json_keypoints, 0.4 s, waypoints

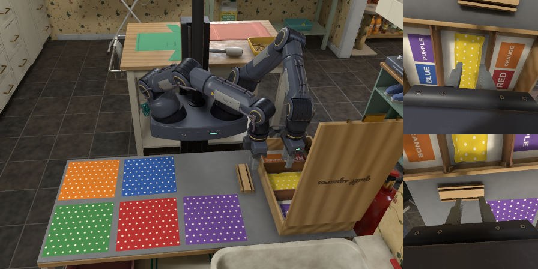R 537 151 117, 0 0 -100, 100 0 0, 33. L 537 275 117, -1 -1 -100, -100 0 1, 33. Base. Camera 1397 -143 946, -78 9 -62, 11 99 2
{"right": {"points": [537.6, 151.2, 237.3, 510.8, 151.0, 117.4, 563.5, 151.0, 117.2]}, "left": {"points": [538.1, 275.6, 237.1, 510.9, 274.9, 117.3, 563.7, 274.8, 116.9]}, "base": [0.0, 0.0, 0.000]}

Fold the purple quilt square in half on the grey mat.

{"right": {"points": [610.5, 18.3, 224.3, 577.9, 18.8, 104.3, 643.6, 17.8, 104.4]}, "left": {"points": [613.2, 142.2, 224.2, 579.9, 142.3, 104.4, 645.6, 141.1, 104.1]}}
